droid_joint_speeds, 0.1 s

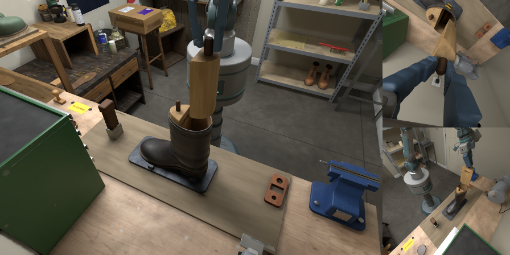R joints -11 17 78 0 62 1, 651 116 1407, 38 7 -92, -16 99 1, 20. Torso joints 329. Base. Camera 1098 219 1627, -66 -22 -72, -33 94 1

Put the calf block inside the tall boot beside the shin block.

[0.04, -0.04, 0.27, 0.02, -0.23, -0.05, 0.90, 0.000, 0.000, 0.000, 0.00]
